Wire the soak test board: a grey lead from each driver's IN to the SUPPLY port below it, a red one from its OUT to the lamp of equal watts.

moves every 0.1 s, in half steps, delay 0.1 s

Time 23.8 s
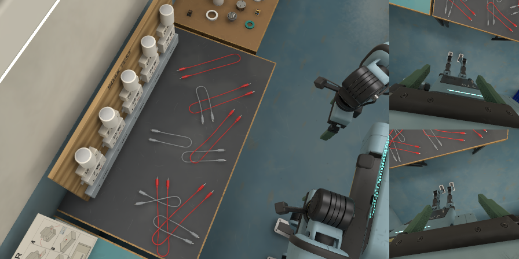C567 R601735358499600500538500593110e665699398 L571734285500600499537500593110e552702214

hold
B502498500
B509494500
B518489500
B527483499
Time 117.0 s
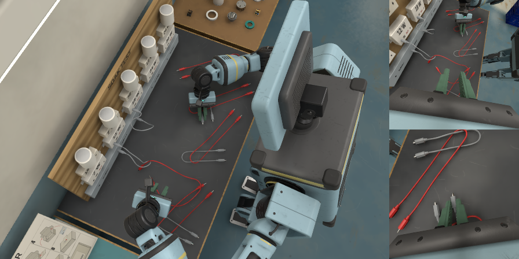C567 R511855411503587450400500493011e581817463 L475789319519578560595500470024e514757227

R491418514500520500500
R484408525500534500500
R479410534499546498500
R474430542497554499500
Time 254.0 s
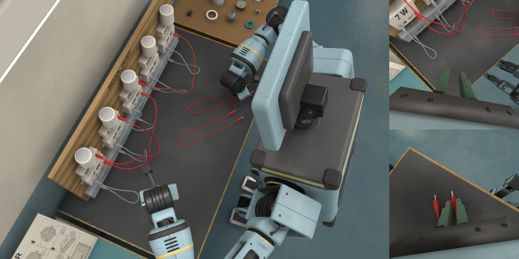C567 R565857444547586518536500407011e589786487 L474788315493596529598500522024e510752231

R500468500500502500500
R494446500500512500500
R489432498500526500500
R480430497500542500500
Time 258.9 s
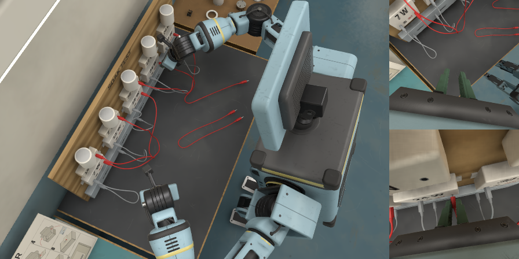C567 R468820459456587520540499592011e563772478 L474788315493596529598500522024e510752231

R478498509
R479498508502500506500
R487498505
R496498501500500504500
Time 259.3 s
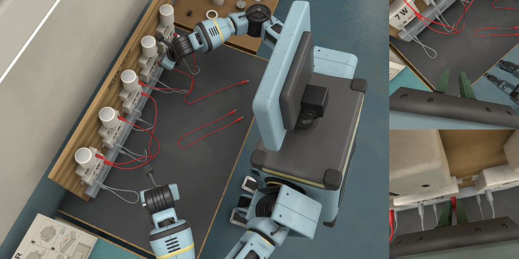C567 R466820460455587521541499591011e562772478 L474788315493596529598500522024e510752231

R504500499499500503500
R506500498
hold
hold
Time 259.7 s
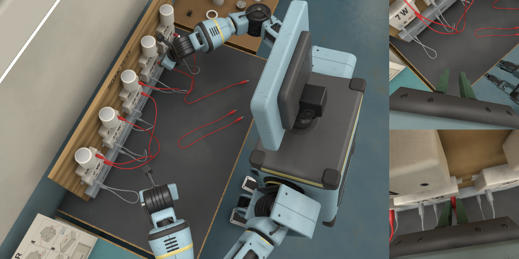C567 R466820460454586521541500591011e563772478 L474788315493596529598500522024e510752231

R506500498499500498513
hold
hold
hold
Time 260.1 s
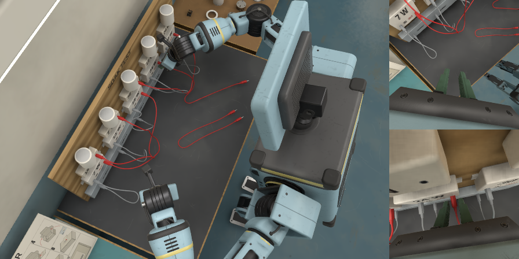C567 R467820459454587520540500591024e563772478 L474788315493596529598500522024e510752231

R500498500
R507488497
R521474492500498500500e513482510
R539462485500494500500e525476520
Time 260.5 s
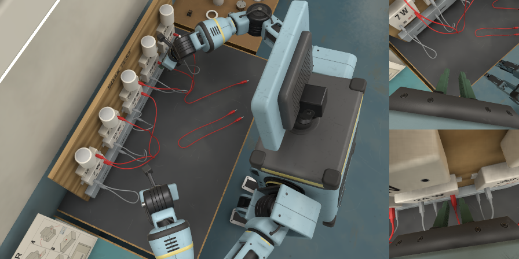C567 R468819459454587520541500591024e563772479 L474788315493596529598500522024e510752231

R552458480500488500500
R557476482500472500500
R552492486500454500500
R550512491500442500500
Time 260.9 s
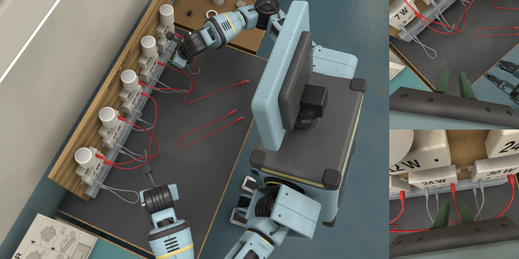C567 R478811455452586515530500596024e571768484 L474788315493596529598500522024e510752231

R548518492498436501500
R546522493498432501500
R546522493498432501500
R549524494498432501500e550500513
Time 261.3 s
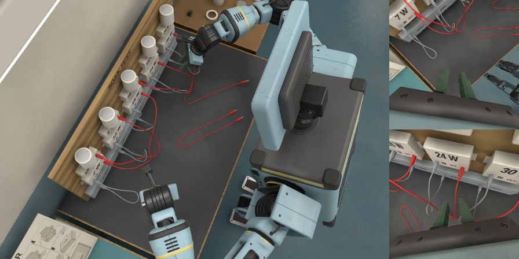C567 R489814453449586492483499599024e586769490 L474788315493596529598500522024e510752231

R551524493498432501500e540500510
R550522496498432501500e533504507
R552524495498430501500
R552522497498430501500
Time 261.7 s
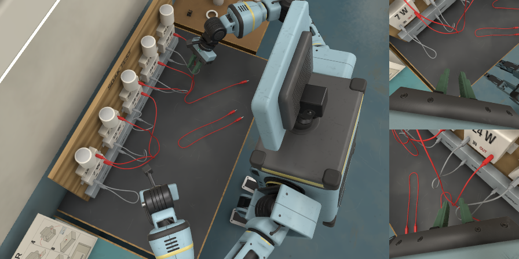C567 R499820452460585467437500578024e595770493 L474789315494596529598500522024e510752231

R554526496498432501500
R553522499498432501500
R556522500498432501500
R556522500498432501500
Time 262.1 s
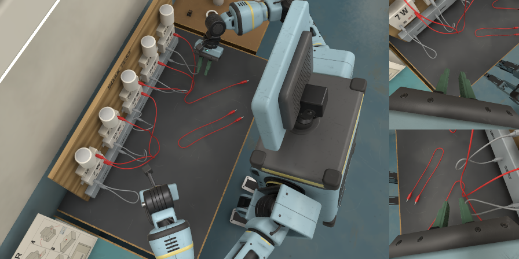C567 R511825452481585450407500536024e597773493 L474788315493596529598500522024e510752231

R556524502497430499500e483506496
R555524502497432499500e479504495
R553522505497432499500e483506496
R556524506497432499500
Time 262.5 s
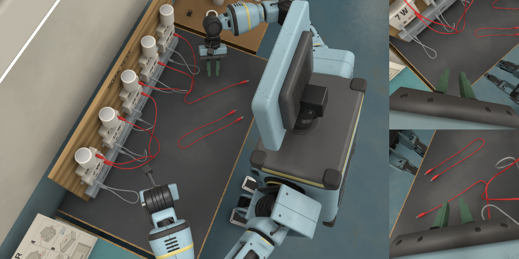C567 R523830452508584446401500485024e595775492 L474788315493596529598500522024e510752231

R554522507500432500500
R554522507500432500500
R553522509499432498500
R551524510499432498500
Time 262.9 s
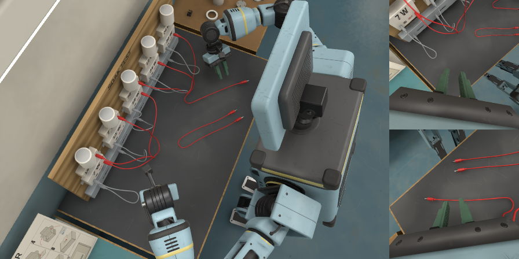C567 R535835453534583457422499438024e592777491 L474788315493596529598500522024e510752231

R551524510497432499500e490502497
R551522510497434497500e493500498
R550520513499434498500e497502499
R547522512499436498500
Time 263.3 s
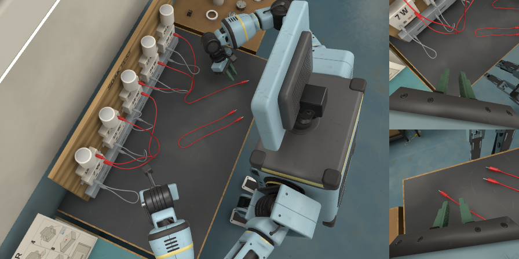C567 R547840455552582478462499407024e590778490 L474788315493596529598500522024e510752231

R541520512499440498500
R529514508500454500500
R519510505500472500500e498492501
R510504503500486500500
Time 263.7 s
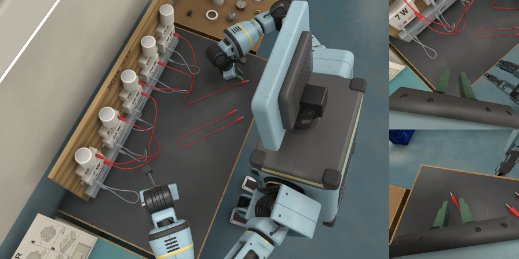C567 R556844458557582502505500400024e590779490 L474788315493596529598500522024e510752231

hold
hold
R500500500
R500504500500498500500
R502520499500482500500
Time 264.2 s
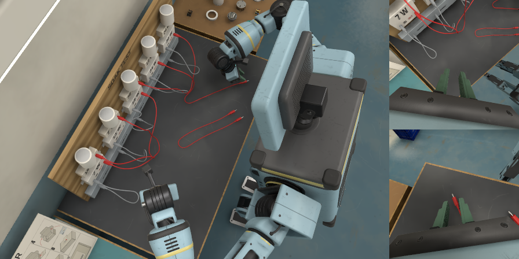C567 R557845458557582506511500401024e590778490 L474788315493596529598500522024e510752231

R506534500502466499500e476500494
R509542501502466499500e478498493
R508540503500476500500
R507536502
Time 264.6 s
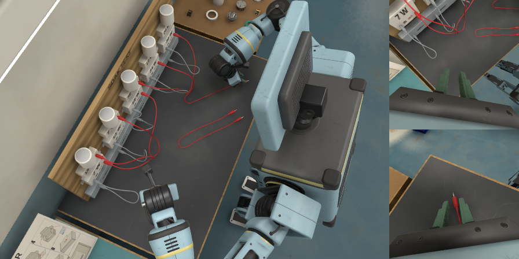C567 R558851458555582518530501405024e587778489 L474788315493596529598500522024e510752231

R505528502
R503514501500500500500
R500506500
hold
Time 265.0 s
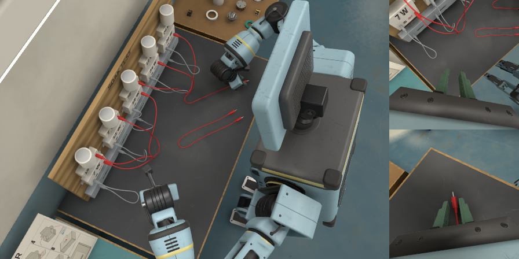C567 R559857458554582520535500406024e586781488 L474788315493596529598500522024e510752231

hold
R500504500498500501476
hold
hold
hold
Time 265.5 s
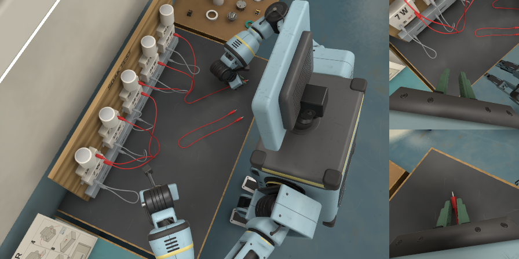C567 R559857459554581521535501406012e586781488 L474788315493596529598500522024e510752231

hold
R501488497
R501470497498502501500
R496444501500512500500
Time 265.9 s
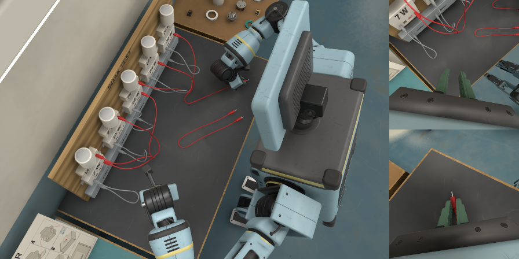C567 R559855458554582520535500406011e587780488 L474788315493596529598500522024e510752231

R493430503502524499500
R484430504502542499500
R482436503500556500500
R477440502500562500500
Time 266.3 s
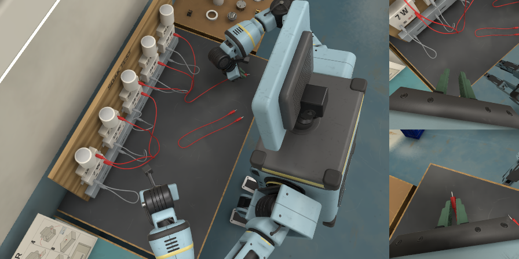C567 R557841459557582507511501401011e590775490 L474788315493596529598500522024e510752231

R475442503499564498500e516472509
R471446503499566498500
R468452506502566499500
R462462508502566499500
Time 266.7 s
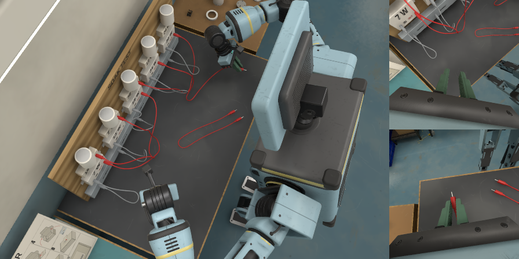C567 R551828459554582478463500407011e593769492 L474788315493596529598500522024e510752231

R459470512500564500500
R456476513500564500500
R454476514501566502500e517488504
R452478514501566502500e517486504
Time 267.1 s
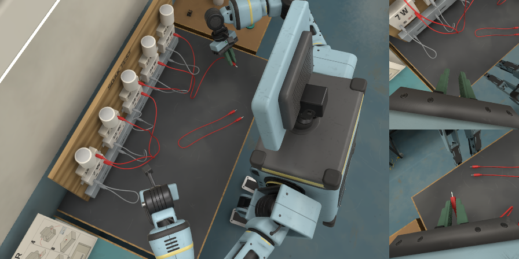C567 R542821462537581456423500436011e597768493 L474788315493596529598500522024e510752231

R452476514500564500500
R451478517502564499500
R452478519503566501500
R452476519501566502500
